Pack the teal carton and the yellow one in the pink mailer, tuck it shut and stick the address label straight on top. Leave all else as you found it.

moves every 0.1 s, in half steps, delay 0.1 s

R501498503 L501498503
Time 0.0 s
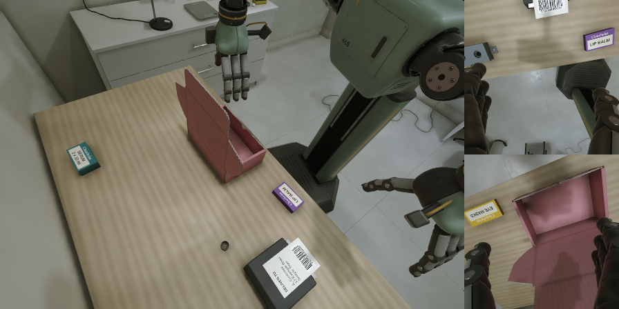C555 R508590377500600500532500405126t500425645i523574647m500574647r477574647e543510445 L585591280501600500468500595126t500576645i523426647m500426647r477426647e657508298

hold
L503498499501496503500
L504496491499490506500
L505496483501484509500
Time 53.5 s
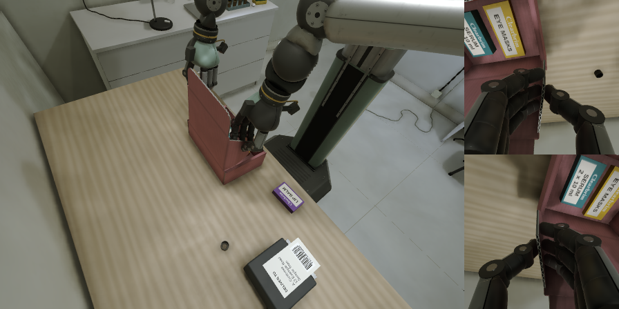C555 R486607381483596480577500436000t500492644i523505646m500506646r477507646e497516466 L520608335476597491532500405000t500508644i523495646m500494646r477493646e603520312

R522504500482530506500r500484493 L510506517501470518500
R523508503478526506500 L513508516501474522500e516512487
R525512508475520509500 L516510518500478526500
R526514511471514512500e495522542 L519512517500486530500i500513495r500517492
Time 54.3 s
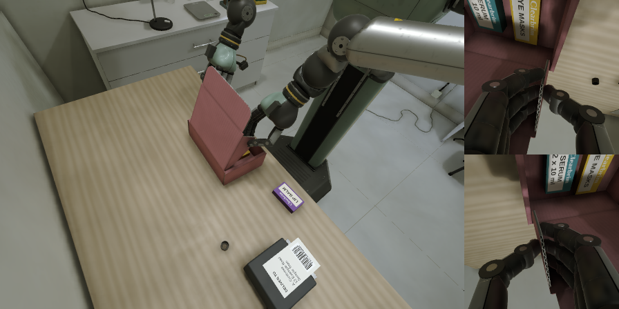C555 R495612383463581455558482420000t500492644i523505646m500506646r477508647e495525481 L526613342445581482553518417000t500508644i523495646m500494646r477493646e615529304

R523528516474486520500 L523522512490514533500i500514493m500516492
R520526515476486520500 L520520509489514530500e578558481
R515524515479486519500t500526484i500485492e524568571 L517520507488512528500e571560487
R512524514481486518500e526570557 L516518504490512524500e556556496
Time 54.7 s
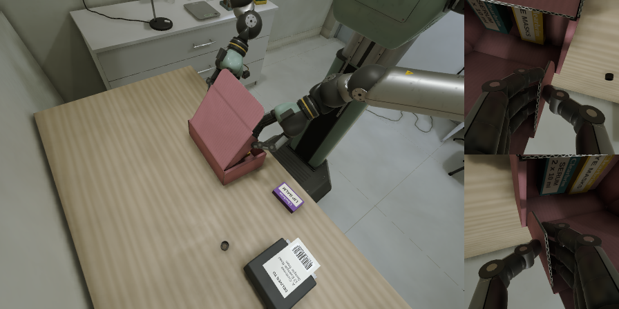C555 R499617386458565437567476430000t500492643i523506647m500507646r477507646e498537498 L530618345426565483540523412000t500508643i523494647m500494646r477494646e631541299

R512526514481486520500e524568541 L515520506489514526500e547558502
R511528515480484522500e523562523 L514522504487514529500e529560508
R510528513481486520500 L514520502488512528500e517554512
R506522511485490515500 L511514500490510519500e512544512
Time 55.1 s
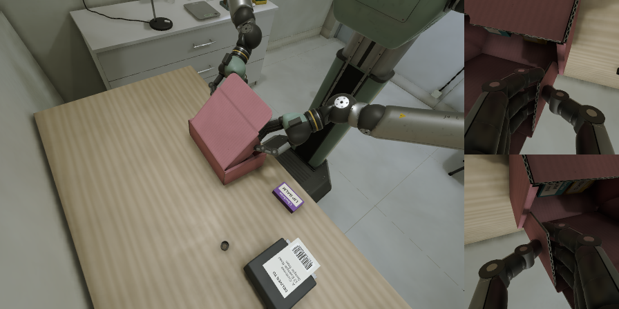C555 R501622388457548423578477442000t500493643i523507647m500507647r477508646e504553507 L533623346413548487526522406000t500508643i523494647m500493646r477493647e641556299

R503514508491494511500 L504506500495506513500t500475485r500518490e509530508
R501508507t500524485i500483491m500482491 L502502501
hold
R500504504
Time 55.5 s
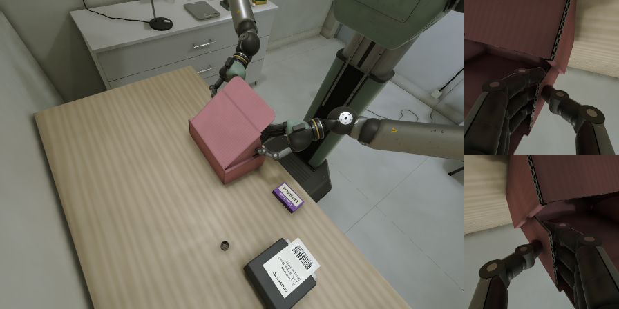C555 R502623389456540420581479445000t500493643i523507647m500507647r477508646e505556507 L534625346410541488521520404000t500507643i523495646m500493647r477492647e642560300

Lt500476486r500520489
Rt500513494i500491496m500490496r500491496
Rt500500501i500499500m500499500r500499500
Rt500499500i500501500m500501500r500501500
L502496501
Rt500499499i500500499m500500499r500500499
Ri500500499m500500499r500500499
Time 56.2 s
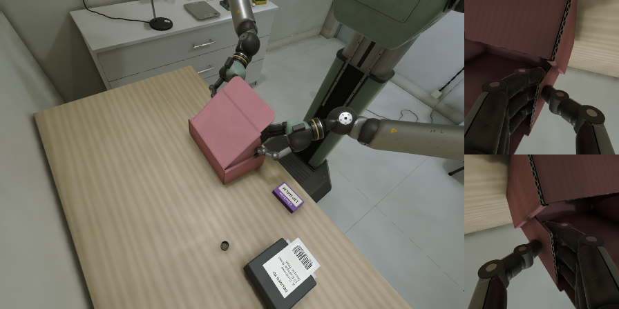C555 R502624389456540419581479445001t500492643i523510648m500510648r477511647e505556507 L534625346410541488521520404000t500507643i523495646m500493647r477492647e642560300

Rt500495500i500504499m500504499r500504499
Rt500488501i500510499m500509499r500508499
Rm500509499r500509499 L502498501499500502500
Rt500493501i500505500m500505500r500505500
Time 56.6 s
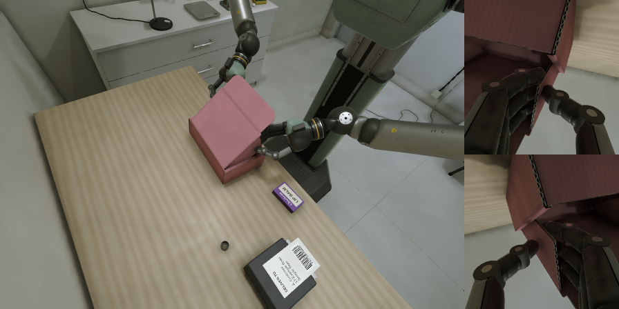C555 R502624390457540420581479446013t500485643i523516646m500515646r477516646e505556507 L534625346410541488521520404000t500507643i523495646m500493647r477492647e643560300

Rt500497501r500501501
hold
R511492505i500499500m500499500
R528484516
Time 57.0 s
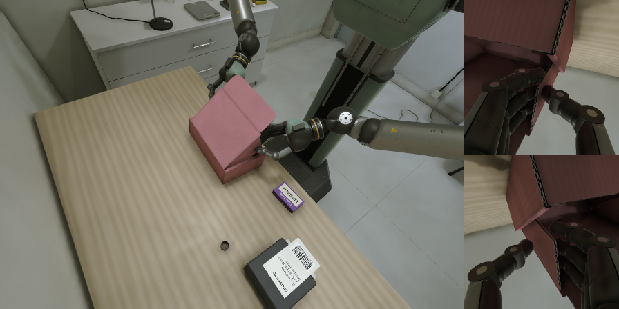C555 R502624390457540419581479446021t500480645i523519646m500519646r477518647e505556508 L533625346410541488521520404000t500507643i523495646m500493647r477492647e642560300

R537478525
R539474525 L504498502
R530476532
R511480541 Lt500477487m500517491r500521488
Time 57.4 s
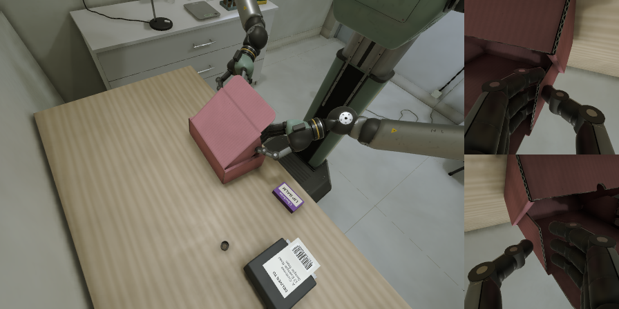C555 R509619395457541420581479446020t500480645i523518646m500518646r477518647e507556511 L534625346409541488521520404000t500507643i523495646m500493647r477492647e643560300

R487482551500498500500e528468566
R468484556501498498500
R457484545501494494500t500496500i500504500m500504500r500504500
R450480520501490487500t500492500i500508500m500508500r500507500
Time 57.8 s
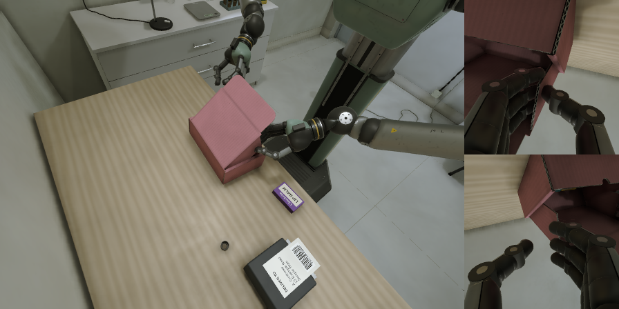C555 R505616406458541419582479447020t500480645i523518646m500518646r477518647e512550525 L534625346410541488521520404000t500508643i523495646m500493646r477492647e643560300

R444482494502486481500t500490500i500511500m500510500r500510500
R442482469502480475500t500488500i500511500m500511500r500511500
R445484455505478472500t500488500i500512500m500512500r500512500
R448486448506478470500t500488500i500512500m500512500r500512500
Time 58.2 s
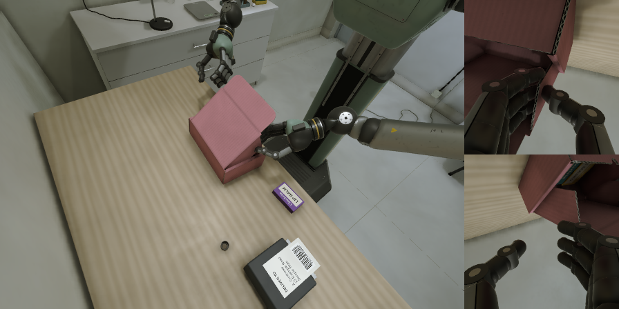C555 R493612403475547415584466457042t500469645i523530646m500529647r477529647e515541531 L534625346410541488521520404000t500508643i523495646m500493646r477492647e643560300

R454494444504478471500t500487500i500512500m500512500r500512500
R461500438504478471500t500487500i500512500m500512500r500512500e452498423
R472508434505478472500t500487500i500512500m500512500r500512500e450496409
R480514430505478472500t500487500i500512500m500512500r500512500
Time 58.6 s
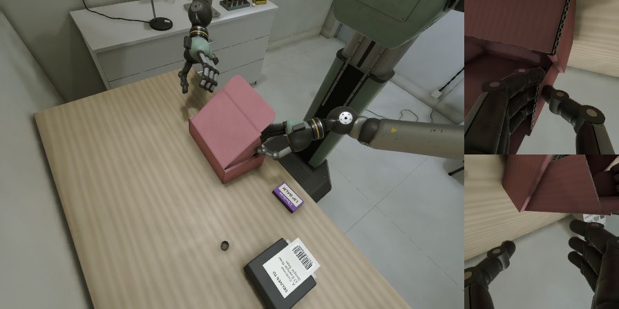C555 R483612390501552415580449469071t500456645i523544647m500544647r477544647e507540519 L534625346410541488522520404000t500508643i523495646m500493646r477492647e642560300

R489522430504480471500t500488500i500511500m500511500r500511500
R496524429504480471500i500507500
R504528434504478471500
R511528437503478473500
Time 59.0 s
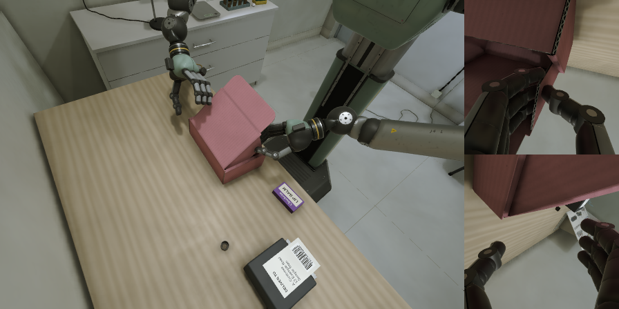C555 R481617374527552419571433480094t500443645i523556647m500556647r477555647e498542497 L534625346410541488521520404000t500508643i523495646m500493646r477492647e643560300

R522528444503478473500
R531524452503480473500
R537520464503482477500 Lt500478488m500518491
R531512478503488484500
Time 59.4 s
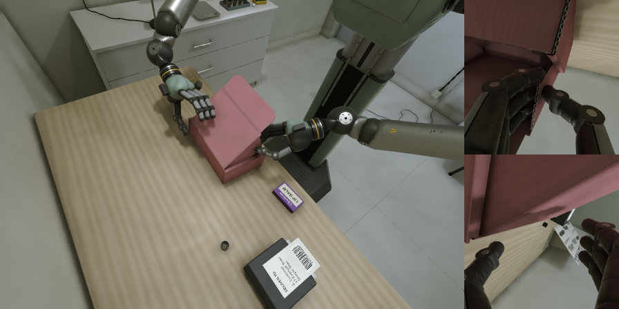C555 R486623363550545426558419489096t500442645i523556647m500556647r477556647e497550475 L534625346410541488521520404000t500508643i523495646m500493646r477492647e643560300

R519504491501494492500
R512500498
hold
hold
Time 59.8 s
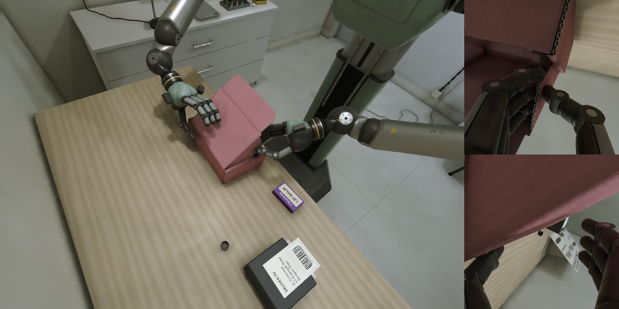C555 R490624361556543429554416491096t500442645i523556647m500556647r477556647e498553468 L534625346410541488521520404000t500508643i523495646m500494646r477492647e643560300

hold
Lt500488495i500507497m500509496r500511495
Lt500501500i500501500m500501500r500501500
R502498501 Li500499500m500499500r500499500
hold
Lt500500499i500499499m500499499r500500499
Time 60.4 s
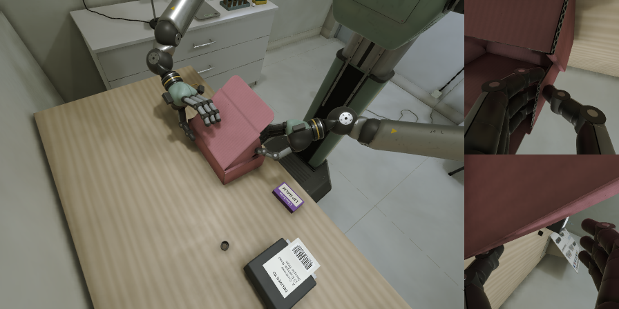C555 R490624360556543429554416491096t500442645i523556647m500556647r477556647e498553468 L534625346409541488521520404000t500510644i523494647m500492647r477491647e643560300

Lt500501499i500499499r500499499
Lt500505500i500494500m500495499r500495499
Lt500511501i500489500m500490500r500491499
Lt500512501m500491500
